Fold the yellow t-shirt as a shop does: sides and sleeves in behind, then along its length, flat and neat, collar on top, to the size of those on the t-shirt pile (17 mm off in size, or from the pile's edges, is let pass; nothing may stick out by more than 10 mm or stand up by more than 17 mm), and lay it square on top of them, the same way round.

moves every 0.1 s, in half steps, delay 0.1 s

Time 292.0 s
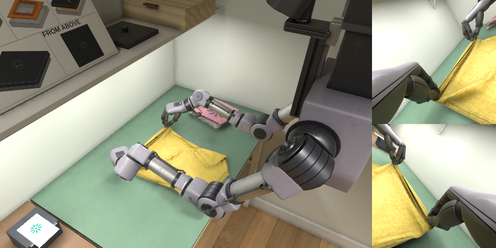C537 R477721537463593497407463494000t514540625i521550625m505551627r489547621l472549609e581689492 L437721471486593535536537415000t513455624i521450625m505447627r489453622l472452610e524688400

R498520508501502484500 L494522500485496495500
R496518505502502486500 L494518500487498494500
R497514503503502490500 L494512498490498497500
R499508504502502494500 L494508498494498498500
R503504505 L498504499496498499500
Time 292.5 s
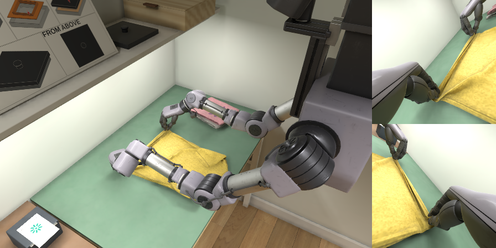C537 R476726538475597499403475495000t514540625i521550625m505551627r489547621l472549609e576685492 L436726471490597523540525412000t513455624i521450626m505447628r489453622l472452610e521684404

hold
R501500502
hold
hold
R494500505499504502500t505529486i499485493m500490493r500501500l500501500 L495500503502496501500t505474487i499515493m500512493r500499500l500499500
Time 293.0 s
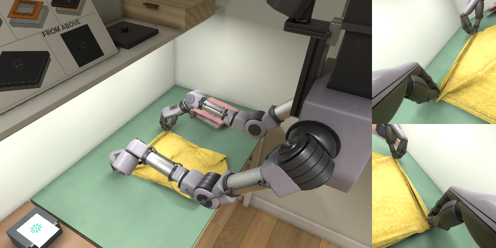C537 R477727538476597499403476496000t514540625i521550625m505551627r489547621l472549609e575685492 L436727471490597522540524412000t513455624i521450626m505447628r489453622l472452610e521684405

R489500503501508504500t503520492i499491496m500493495r500502500l500502500 L491500510503492503500t504484493i499510496m500509495l500498500
R489498503500510506500t502504498i500504500m500501497r499507500l499506500 L493500510507492504500t502500499i500497501m500502497r499494500l499495500
R491500502500510508500t501501500i500501500m500500499r500505500l499504500 L496500507509490505500t502502500i500500499m500503497r500497500
R494500500502510509500t501498500i500504499m500502498r499506500l499504500 L499500504507490504500t501506500i500495500m500500497r499494500l499496500
R494500498502510509500t501499500i500501499r500503501l499503500 L498498506507490504500t501503500i500498499m500503497r500499500
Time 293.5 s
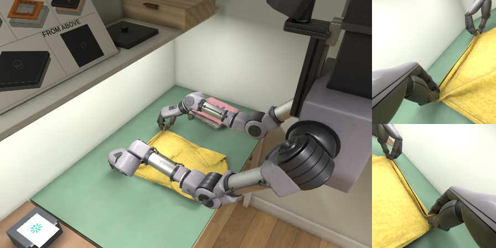C537 R474727538471596500404471503000t515540625i521555626m505554626r489552621l471553609e575685491 L434727474486596526546529416000t514458624i521448626m505446627r489449622l471447610e522684406

R492498500501508511500t501496499i500504498m500505498r500505500l499505500 L496498507509490505500t501506500i501495499m500499498r500496500l499496500
R492496500502508509500t501492499i501507498m500507499r499507500l499505500 L496498507509492505500t501509500i501493499m500495499r499494500l499493500
R494498500501506504500t500488499i501511498m500509500r499508500l498509500 L498498506505496504500t500513500i501488499m500490499r499492500
R494500500t499497500i500503501m500502501r500503500l499503500 L497498503501498502500t500502500i500497500m500496500r500497500l499497500
R493500502499502502500t499498501i500502502m500502501r500503500l499505500 L494500505501498502500t499501500i500498501m500497501r500496500l499497500
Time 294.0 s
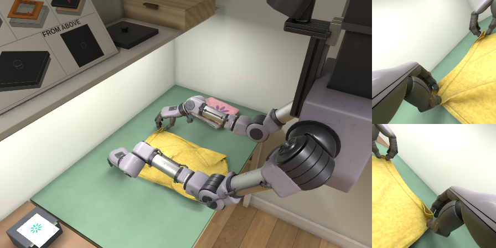C537 R472726538465593504407465509017t516531624i522564623m505562624r488561621l469562609e576687488 L433726475481593530550536421016t516469624i522438624m505439624r488441621l469440610e525686406

R493498504499502504500t500497501i500503502m500505501r499506500l499506500 L493500508502498501500t499502500i500498501m500496501r499494500l499494500
R489498503501502504500t500492500i501507500m500509500r499510500l498508500 L491500508502498501500t500507500i501493501m500492501r499491500l498491500
R486498506501502504500t500499500i500501500m500501500r500501500l500501500 L488498511503496503500t500502500i500499500m500498500r500498500l500498500
R483498508501502504500t500498500i500501500m500501500r500501500l500501500 L486498511t500502500i500498500m500498500r500498500l499497500
R483498509501504502500t500499500i500501500m500501500r500501500l500501500 L486498512504498501500t500501500i500499500r500499500
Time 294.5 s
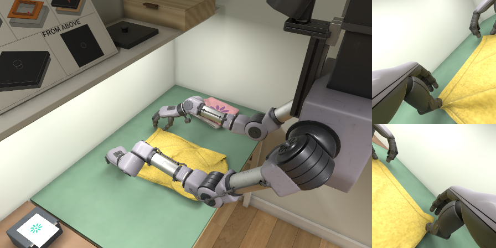C537 R469726539462592504408461511026t515527624i522567625m505567625r487567621l468568609e575685489 L431726477479592532551538423023t515472624i522434625m505434625r488434622l468433610e524685407

R483498509501502502500t500494500i501505500m500506500r499506500l499506500 L482498511504498501500t500505500i501495500m500495500r500495500l499495500
R481498509501502504500t500499500i500501500m500501500r500501500l500501500 L482498511503498503500t500501500i500499500m500499500r500499500l500499500
R480500511t500497500i500502500m500502500r500502500l499503500 L481498513t500504500i500497500m500496500r500497500l499497500
R480498511501500504500t500499500l500501500 L481500513503500503500t500501500m500499500l500499500
R478498512t500495500i500505500m500505500r500505500l499505500 L480498513t500505500i500495500m500495500r500495500l499495500
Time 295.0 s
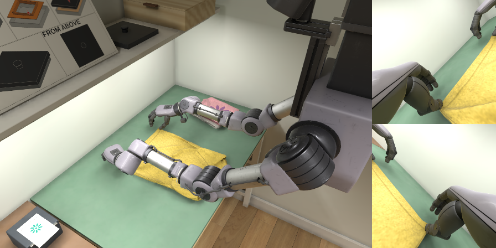C537 R463725543459591506410458512032t515523624i523570625m505570625r487571621l467572609e570680492 L426725481476591535551542425031t515476624i522430625m505430625r487430622l467429610e519679410

R480498513499500504500t500499500i500501500m500501500r500501500l500501500 L480498513502500501500t500501500i500499500m500499500r500499500l500499500
R482498511t500497500i500503500m500503500r500503500l499503500 L480496513502500501500t500504500i500496500m500496500r500496500l499496500
R486496512501500502500t500499500i500501500m500501500r500501500l500501500 L483496509501500502500t500501500i500499500m500499500r500499500l500499500
R489494509502498501500t500496500i500504500m500504500r500504500l499504500 L488494505t500505500i500495500m500496500r500495500l499496500
R491490508501496498500t500499500i500501500m500501500r500501500l500501500 L491492503500504500500t500501500i500499500m500499500r500499500l500499500
